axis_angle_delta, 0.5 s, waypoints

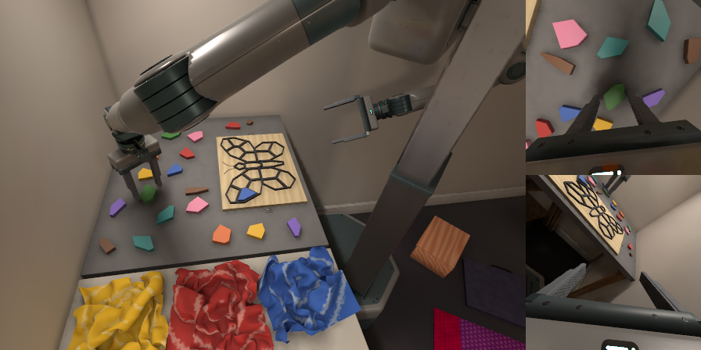R 233 -85 57, 74 54 -41, 65 -39 66, 128. L 512 571 21, 0 -1 -100, 4 100 -1, 67. Base. Camera -126 853 691, 42 -59 -69, -78 -62 5

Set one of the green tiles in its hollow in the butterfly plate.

right position: 0.0 0.0 0.0; rotation: -0.18 -0.97 0.16 0.1
left position: 0.0 0.2 -1.4
base: 0.0 0.0 0.0
